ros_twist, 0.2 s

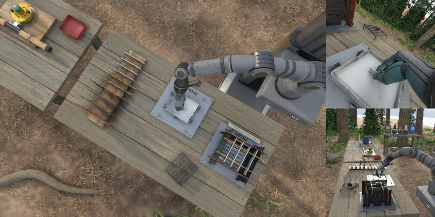R 417 -407 842, 4 28 -96, 99 11 7, 0, tips 14 34 104, 18 44 104, 5 42 105. Base. Camera 610 -407 1919, -12 -7 -99, -51 86 0

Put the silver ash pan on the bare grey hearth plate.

twist: {linear: {x: -0.001, y: -0.003, z: -0.056}, angular: {x: 0.01, y: 0.01, z: 0.01}}
gripper: {position: 0.001}
thumb: {thumb_x: 0.000, thumb_y: 0.000, thumb_z: 0.000}
index: {index_x: 0.000, index_y: 0.000, index_z: 0.000}
middle: {middle_x: 0.000, middle_y: 0.000, middle_z: 0.000}
cmd_vel: {linear: {x: 0.000, y: 0.000}, angular: {z: 0.00}}
